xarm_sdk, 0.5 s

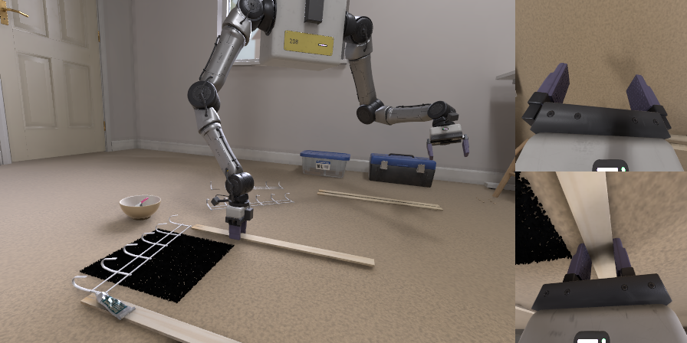R 271 -299 16, 1 -1 -100, -81 59 -1, 36. L 377 447 312, 49 -20 -85, -67 -70 -22, 94. Base. Camera 1124 -494 412, -94 28 -20, 28 96 5
right.set_servo_cartesian([271.0, -298.8, 15.8, -179.4, -0.2, -126.2])
right.set_gripper_position(329)
left.set_servo_cartesian([377.0, 447.3, 312.2, -165.2, -28.4, -50.9])
left.set_gripper_position(850)
base.move(0.0, 0.0, 0.0)

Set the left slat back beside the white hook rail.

right.set_servo_cartesian([271.0, -298.7, 12.1, -179.4, -0.2, -126.1])
right.set_gripper_position(510)
left.set_servo_cartesian([377.1, 447.0, 312.2, -165.2, -28.4, -50.9])
base.move(0.1, 0.1, 0.0)
